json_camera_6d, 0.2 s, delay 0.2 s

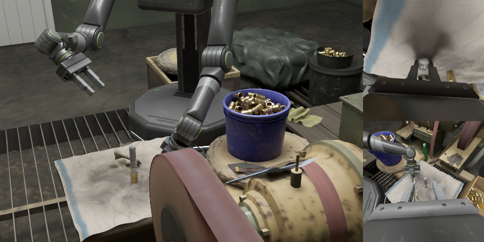R -272 -103 1570, 71 70 -2, -43 42 -80, 46. L -63 160 1701, -42 67 62, -49 41 -77, 25. Camera 1175, -3 -89 -45
{"right": {"position": [-0.272, -0.103, 1.570], "rotation": [0.551, -0.582, -0.598, -0.431, 0.415, -0.801], "gripper": 0.046}, "left": {"position": [-0.063, 0.160, 1.701], "rotation": [0.767, 0.622, -0.155, -0.487, 0.407, -0.773], "gripper": 0.025}}

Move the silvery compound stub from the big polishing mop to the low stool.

{"right": {"position": [-0.272, -0.103, 1.570], "rotation": [0.552, -0.581, -0.598, -0.431, 0.415, -0.801], "gripper": 0.046}, "left": {"position": [-0.063, 0.161, 1.703], "rotation": [0.768, 0.620, -0.161, -0.487, 0.401, -0.776], "gripper": 0.049}}
